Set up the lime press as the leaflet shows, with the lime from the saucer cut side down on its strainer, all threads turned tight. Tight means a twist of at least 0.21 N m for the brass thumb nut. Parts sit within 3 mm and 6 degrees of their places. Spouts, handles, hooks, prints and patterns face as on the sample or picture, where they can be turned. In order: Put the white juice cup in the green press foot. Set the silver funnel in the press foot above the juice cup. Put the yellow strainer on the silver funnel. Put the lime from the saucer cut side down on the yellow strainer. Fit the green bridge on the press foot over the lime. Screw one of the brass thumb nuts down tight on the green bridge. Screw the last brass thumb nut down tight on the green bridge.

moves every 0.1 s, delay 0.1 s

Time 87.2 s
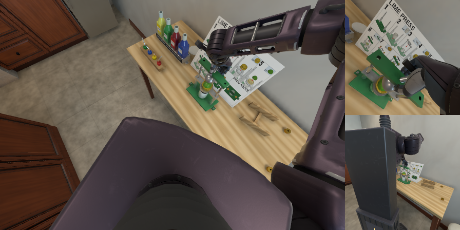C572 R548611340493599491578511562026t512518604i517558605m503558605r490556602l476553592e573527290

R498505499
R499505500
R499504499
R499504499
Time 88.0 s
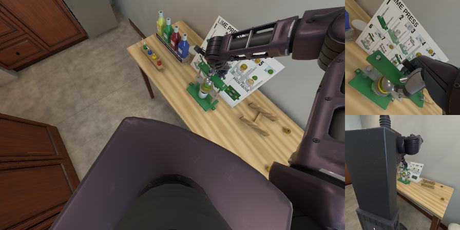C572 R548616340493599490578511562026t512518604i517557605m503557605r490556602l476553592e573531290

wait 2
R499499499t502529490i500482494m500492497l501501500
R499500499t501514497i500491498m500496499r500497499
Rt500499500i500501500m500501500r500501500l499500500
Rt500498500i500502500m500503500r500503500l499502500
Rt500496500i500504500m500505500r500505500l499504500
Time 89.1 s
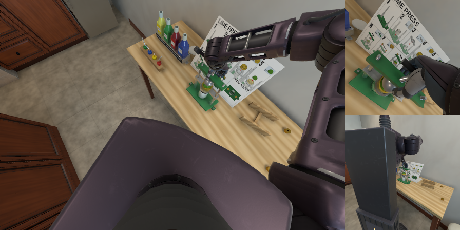C572 R548617340493599491578511562052t512506604i517571606m503571605r490569602l476571593e573531291

Rl501503499
Rt500501500
Rl500502500
Rl500501500
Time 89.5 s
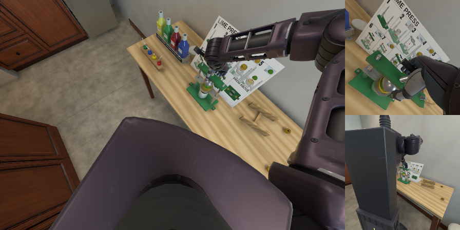C572 R548617340493599491578511562056t512504604i517574605m503574605r490574602l477575591e573531291

R499497499
R499495499
R499489499
R498482500
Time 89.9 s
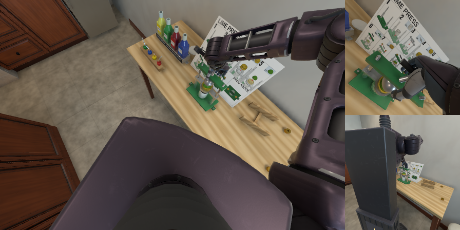C572 R548615340493599491578511562056t512505604i517574605m503574605r490574602l477576592e573530290

R498474500
R499469499
R499469499
R499473499
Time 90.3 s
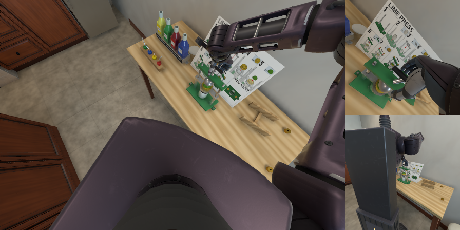C572 R548604340493599491578511562056t512505604i517574605m503574605r490574602l477576592e574522288

R499480500
R499487499
R498493500
hold
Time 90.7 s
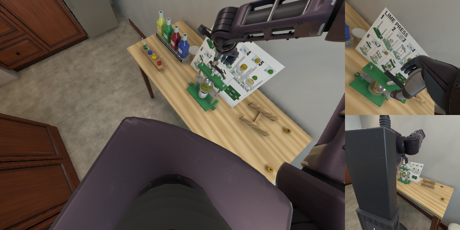C572 R548597340493599491578511562056t512505604i517574605m503574605r490574602l477576592e575519286

hold
hold
Rt500499500i500501500m500499500
Rt500496500i499505500m500489497r500493499l500498501
Rt500490500i497511500m501474484r500473489l503482501
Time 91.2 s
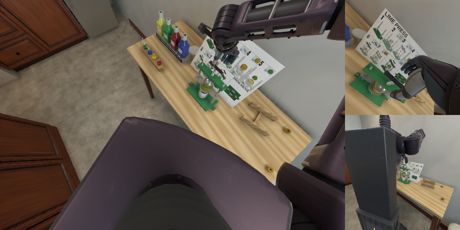C572 R548597340493599491578511562056t512504604i517575606m503571605r490573602l477575592e575519286

Rt501487499i496513498m502466465r501461469l506461489
R499499499t501489499i497510498m502475462r502469458l506460469
Ri498505498m501489474r501486465l502477461
Rl500494470
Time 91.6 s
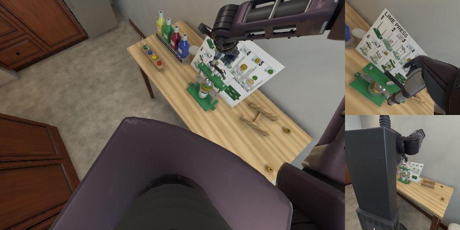C572 R548597340493599491578511562060t513490604i513589604m505537566r491533562l482531565e575519286

Rt500499500m500500497r500500494l499502486
Rl500501495
Rt500502500i500498500
R500497499t500512501i500488500l501500499
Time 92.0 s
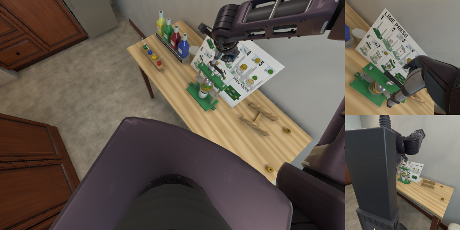C572 R548597340493599491578511562058t513490603i513585605m505537563r491533556l482533551e575519286

R501494497t500513501
R507495492t500513500i500492499
R514498485t500507500i500499500r500501500
R523504479501502500500t500502500i500498500
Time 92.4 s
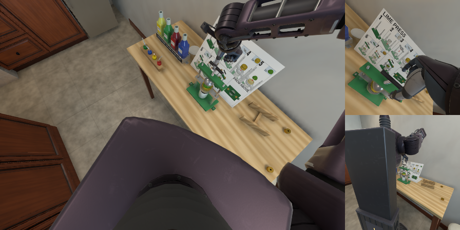C572 R552595337493599491578511562038t513505604i513574605m505537563r491533555l482533550e578517283

R529510474501504500500t500502500
R533517469502506500500e527502479
R535521467502507500500e528506477
R537523467503508500500e529510475
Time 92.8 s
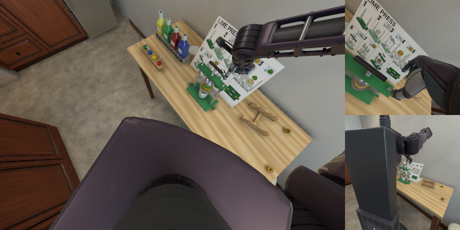C572 R565602325492600494583510556035t513506604i513572605m505537563r491534556l482533550e589518274

R538524467503509500500e530514473
R540524468503510500500e529515471
R541524470503510500500e527518470
R541523472504510500500e529524463
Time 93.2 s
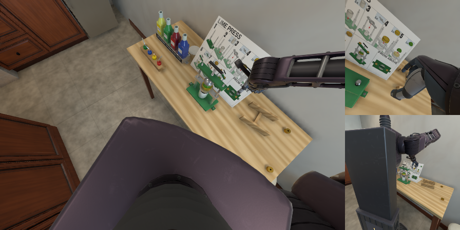C572 R583612312491600500589508544035t513507604i513572605m505537563r491534556l482533550e601525263

R542523473503509500500e529530457
R543522475503509500500e526534453
R545522476504510499500e520535454
R546522477504510499500e514532457
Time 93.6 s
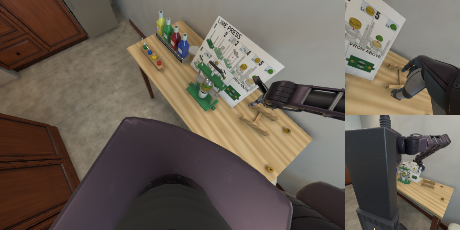C572 R601621302491599506595506532035t513507604i513572605m505537563r491534556l482533550e612538244

R545522479503509499500
R546521481503509499500
R547520482504509498500
R549520483504509498500e501525472
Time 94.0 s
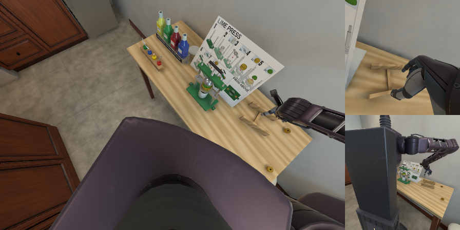C572 R621631294494599512598504519035t513507604i513572605m505537563r491534556l482533550e615546232

R549520483503510499500e500524477
R549520483503510499500e499514490
R548520487504509498500e499510500
R548521488504509498500e499513507
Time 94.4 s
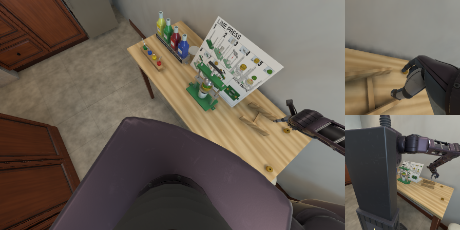C572 R642640288497598517600502506035t513507604i513572605m505537563r491534556l482533550e615554226

R548522488503509498500e498516512
R544523488502507498500e496517515
R539524490502505499500
R530524493502503499500
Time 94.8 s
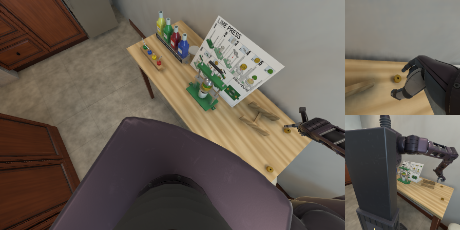C572 R662650283500598521600501496035t513507604i513572605m505537563r491534556l482533550e613560232

R521522496501502499500
R511517498
R503512500e494517508
R499507500e496511502
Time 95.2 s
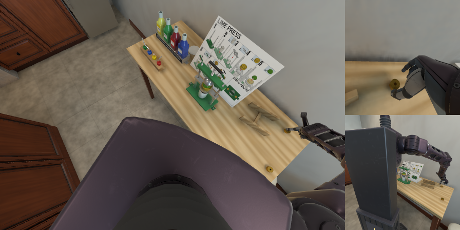C572 R668658281501598522600500494035t513507604i513572605m505537563r491534556l482533550e610569237

R499503500
R499500500
hold
hold
hold
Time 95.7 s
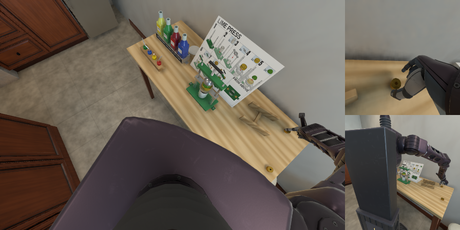C572 R668659281501598522600500494035t513507604i513572605m505537563r491534556l482533550e609570238

hold
hold
R498499500
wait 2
R498503500t500502500i500497500
R497508500t500505500i500495500
R497512500i500495500
R499512500t500505500i500495500
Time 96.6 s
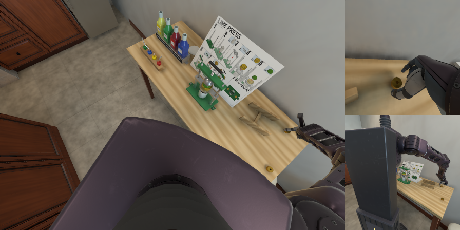C572 R668661282501598522600500494030t513509604i513568605m505537563r491534556l482533550e608573239

R499510500t500504500
R499506499i500496500
R498502500t500514498i501486497m500500498r500500498l500500498
R498500499t500505500i500494500m500500499r500500499l500500499
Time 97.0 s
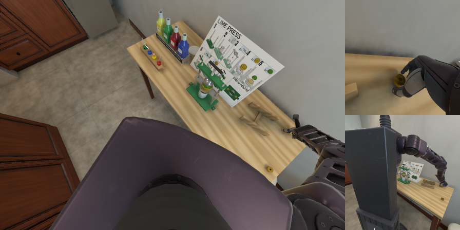C572 R668665281501598522600500494023t513514604i513563605m505537563r491534556l482533550e606576241

Rt499499500i499503500r500500501l501500500
Rt499494501i499508501m500500501r500500501l500500501
hold
Rt500504500i500496500
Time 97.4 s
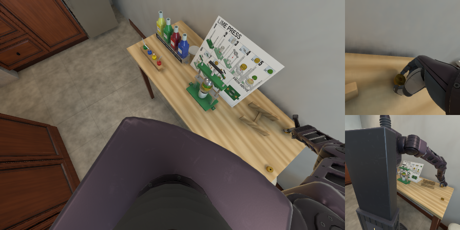C572 R668665281501598522600500494022t512515604i513564605m505537562r491534555l482533550e606576241

Rt500506500i500495500
Rt500506500i500495500
Rt500505500i500495500
Rt500504500
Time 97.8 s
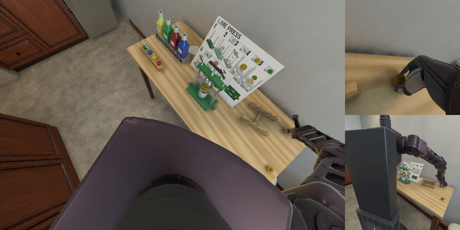C572 R668665281501598522600500494016t512520605i513560605m505537562r491534555l482533550e606576241

Rt500500499i500499500
Rt501504499i501496499
Rt501509498i501491498m500500497r500500498l501500498
Rt501513497i501488497
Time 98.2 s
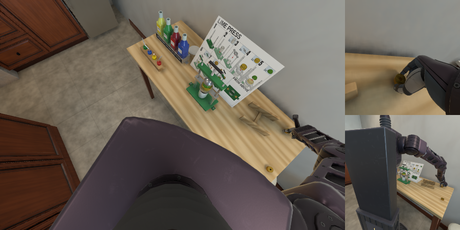C572 R668665281501598522600500494014t513521604i513558605m505537562r491534555l482533550e606576241

R499495500t501512497i501489497r500500497
R498491500t501512497i502488497m500500497l501500498
R495484502r500500498
R490479506500499500500m500500497r500500498l500500498
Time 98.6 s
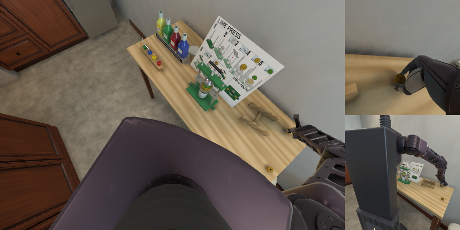C572 R668663281501598522600500494013t513522604i513557605m505537558r492534552l483533548e608573239

R482476512500495500500m500500497r500500498l500500498
R474475517500491500500
R468476523500487500500m500500498r500500498l500500498
R463477527500484500500
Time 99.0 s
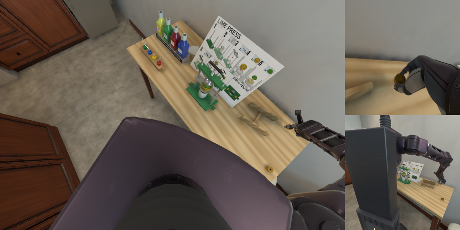C572 R660654287500598522600500503013t513522604i513557605m505537555r492534550l482533545e612563234

R461480529500482500500m500501498r500501498l500501498
R459483529500482500500
R459484530500482500500
R460485529500482501500e501490509
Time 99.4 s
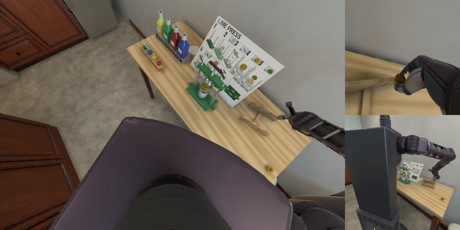C572 R643646299495598521596499528013t513522604i513557605m505538553r492534548l482534543e613559233

R463487527500484501500r500501499l500501499
R469489523500487500500
R474491519500491500500
R479492514500494501500
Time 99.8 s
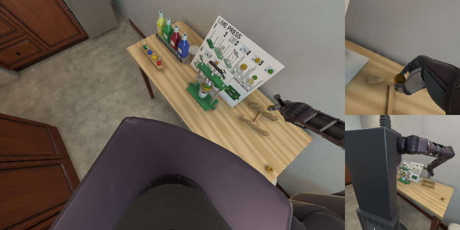C572 R629641310490598519588499548013t513522604i513557605m505538553r492535547l482535543e613556237

R485495509
R491497506
R495498503
hold
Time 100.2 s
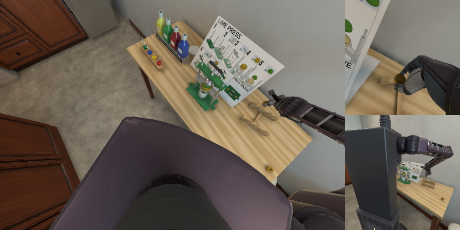C572 R624639314489598518586500551013t513522604i513557605m505538553r492535547l482535543e613556239

hold
hold
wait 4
B499501499
B493507492
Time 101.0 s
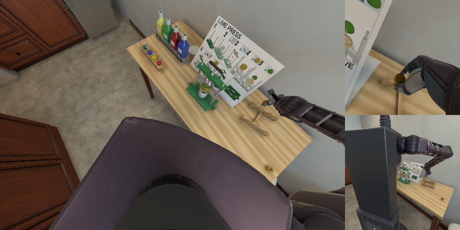C572 R624639314489598518586500551013t513522604i513557605m505538553r492535547l482535543e613556239

R499499499 B483517480
R497497498501500499500 B473528468
B465536459
R495497498 B461541454
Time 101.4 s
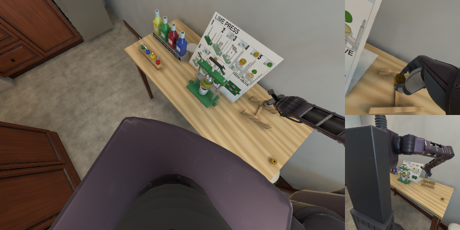C572 R623639313489598519586500551013t513522604i513557605m505538553r492535547l482535543e612555238

B462541454
B466536459
B474527468
B483517480
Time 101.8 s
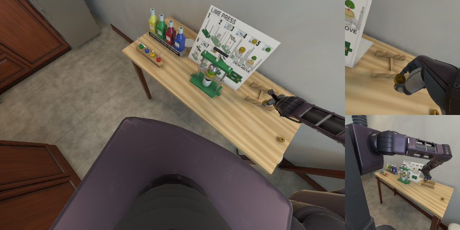C572 R625638314490598519586499551013t513522604i513557605m505538553r492535547l482535543e615556240

hold
hold
hold
hold
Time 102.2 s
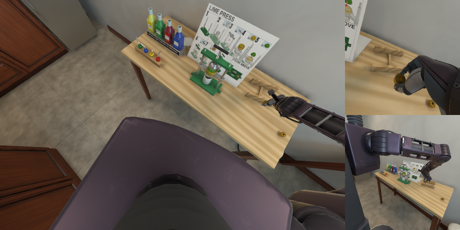C572 R624639313489598519586500551013t513522604i513557605m505538553r492535547l482535543e612556239

hold
hold
hold
hold
